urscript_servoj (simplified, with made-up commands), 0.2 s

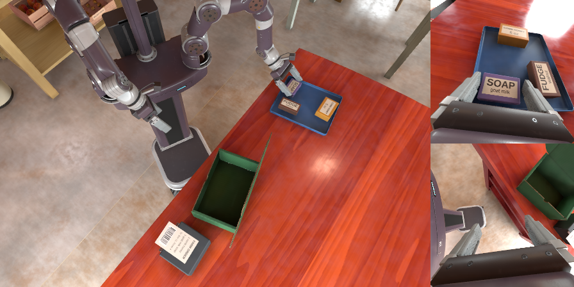R joints -10 -10 5 138 37 35 68, 323 -64 230, 22 39 -90, 97 2 25, 94. L joints 71 24 47 101 132 46 7, 312 556 33, 69 37 -62, 47 -88 0, 90. Torso joints 919. Base. Camera 887 -93 1122, -39 16 -90, 44 90 -3
right: servoj([-0.1692, -0.1698, 0.0833, 2.4040, 0.6409, 0.6180, 1.1822])
right: rq_move(0)
left: servoj([1.2403, 0.4117, 0.8290, 1.7569, 2.3061, 0.8073, 0.1291])
left: rq_move(11)
set_torso([0.919])
set_base([0.000, 0.000, 0.0000])

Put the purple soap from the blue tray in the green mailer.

right: servoj([-0.1715, -0.1691, 0.0830, 2.4034, 0.6394, 0.6170, 1.1855])
left: servoj([1.2386, 0.4116, 0.8257, 1.7563, 2.3039, 0.8034, 0.1346])
left: rq_move(19)
set_base([0.000, 0.000, -0.0001])
